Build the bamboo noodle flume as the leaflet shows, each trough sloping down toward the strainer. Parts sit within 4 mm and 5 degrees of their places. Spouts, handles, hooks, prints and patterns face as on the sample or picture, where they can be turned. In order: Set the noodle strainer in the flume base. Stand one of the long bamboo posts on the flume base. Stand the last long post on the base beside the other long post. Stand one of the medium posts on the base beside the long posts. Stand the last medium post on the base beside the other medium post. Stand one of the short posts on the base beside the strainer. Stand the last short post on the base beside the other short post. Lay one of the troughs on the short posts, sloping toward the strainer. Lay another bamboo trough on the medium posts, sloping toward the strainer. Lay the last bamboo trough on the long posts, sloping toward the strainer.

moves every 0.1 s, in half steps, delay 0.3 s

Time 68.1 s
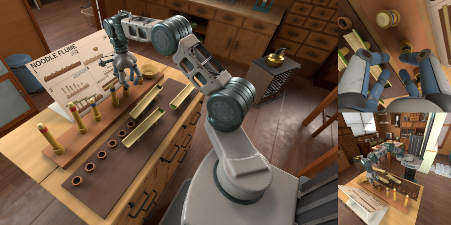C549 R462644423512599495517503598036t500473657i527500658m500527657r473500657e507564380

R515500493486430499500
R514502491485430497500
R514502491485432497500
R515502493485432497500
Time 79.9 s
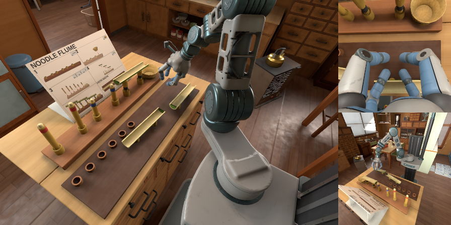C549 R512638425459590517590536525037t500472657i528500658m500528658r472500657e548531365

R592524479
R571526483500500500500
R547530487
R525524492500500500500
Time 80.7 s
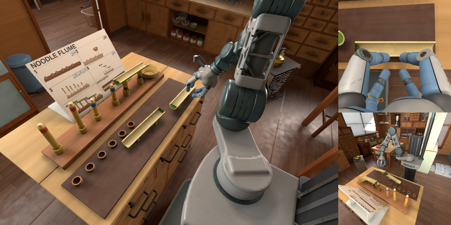C549 R542648418458589518589537526037t500472657i528500658m500528658r472500657e567531367

R489516506
R483530511
R479544515
R479548515t500505500i495500500m500495500r505500500
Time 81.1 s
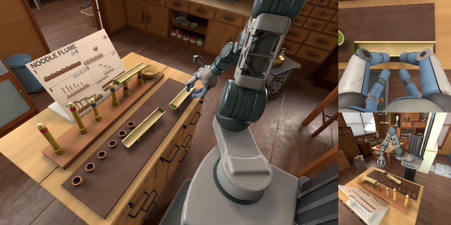C549 R541649419458589518589537526037t500472657i528500658m500528658r472500657e567532367

R482546510
R489536506t500505500i495500500m500495500r505500500
R496520501t500505500i495500500m500495500r505500500
Rt500505500i495500500m500495500r505500500
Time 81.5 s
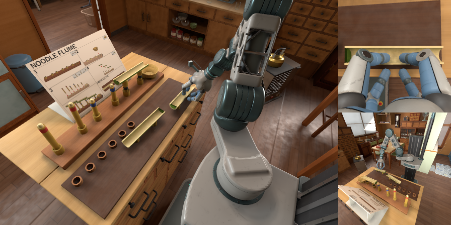C549 R537658422458589518589537526032t500475658i526500658m500526658r474500657e566536377

R500500500t500505500i495500500m500495500r505500500
Rt500505500i495500500m500495500r505500500
Rt500505500i495500500m500495500r505500500
Rt500505500i495500500m500495500r505500500
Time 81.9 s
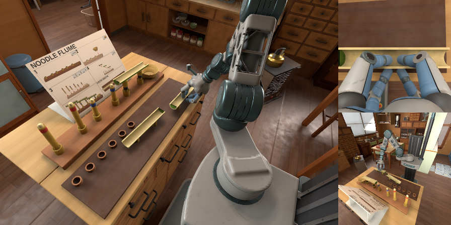C549 R536662422458589518589537526020t500481658i520500658m500520658r480500657e566539381

Rt500506500i495500500m500499500r501500500
Rt500503499i498500499m500497499r502500499
Rt500510494i487500492m500485492r514500492
R499500498t500517489i476500484m500473483r526500484
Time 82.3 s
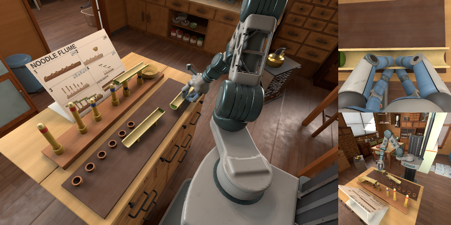C549 R536662422458589518589537526012t500485659i515500658m500516658r484500658e566539381

R496480498t500522485i470500479m500467477r533500477
R490456498t500520487r531500479
R463444489
R434444479t500519488m500470479
R416446476
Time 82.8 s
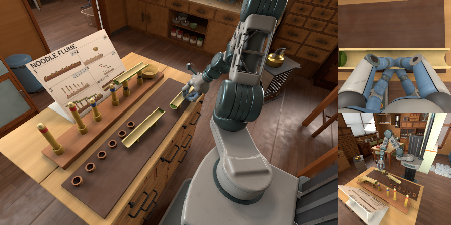C549 R535660422458589518589537526006t500488657i512500656m500513657r487500657e565538380

R412446474
R412446474
R410448473
R410450473
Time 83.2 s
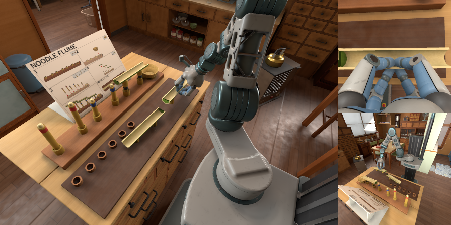C549 R521647418458589518590536526006t500488656i512500656m500513657r487500657e552530363

R410452476e469494450
R409456474
R407460473
R403464471
